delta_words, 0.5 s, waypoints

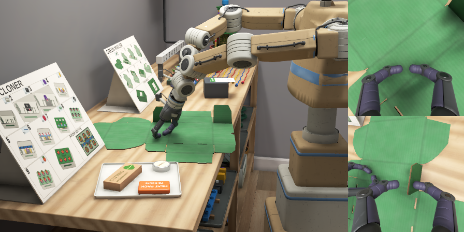R -37 551 1852, -42 87 -25, -5 25 97, 27, tips 0 -22 130, 0 22 131. L -49 606 1716, -34 90 29, 65 0 76, 13, tips 0 15 130, 0 -14 130. Base. Camera 1409, 0 29 96, 100 0 0

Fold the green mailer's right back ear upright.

R left 2 down 30 near 34 close 2i500497499 L right 2 down 12 tipaway 0 open 9t500503506i500495505 B500500500
